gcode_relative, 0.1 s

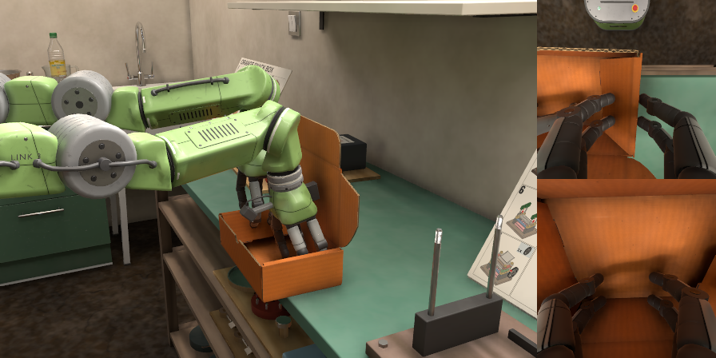R 597 -70 22, 21 1 -98, 2 100 1, 62, tips 18 -39 146, 18 39 147, -18 39 146, -18 -39 146. L 566 70 56, 0 0 -100, 2 100 0, 31, tips 18 23 147, 18 -24 147, -18 -24 147, -18 23 146. Base. Camera 206 -845 470, 37 87 -32, 92 -39 -1

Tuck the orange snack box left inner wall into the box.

T1 G91 G1 X0.0 Y0.0 Z0.0 A0.0 B0.0 C0.0 S47.5
T2 G91 G1 X0.1 Y0.2 Z-1.2 A0.0 B0.0 C0.0 S23.7
T2 M100 (thumb) 0.0 -5.5 0.0
T2 M100 (ring) 0.0 -5.1 0.0
